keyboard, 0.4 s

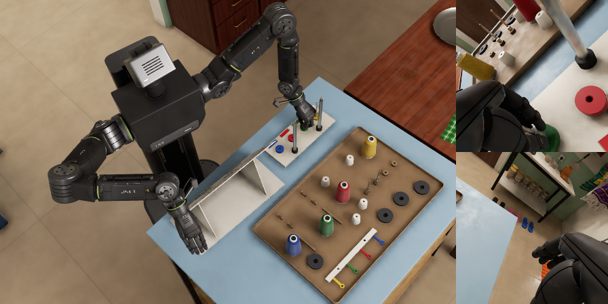R -251 1446 616, 0 100 0, 50 0 -87, 81, tips 13 -10 103, 18 89 104, 3 90 105, -11 90 102, -24 88 86. L 124 1720 1193, -1 100 7, -69 -6 72, 5, tips 13 -29 105, 20 -45 105, 4 -48 105, -9 -36 47, -18 -35 43. Base. Camera 1763, -9 84 53, 99 11 0

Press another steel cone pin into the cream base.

L> a1 f6 x5
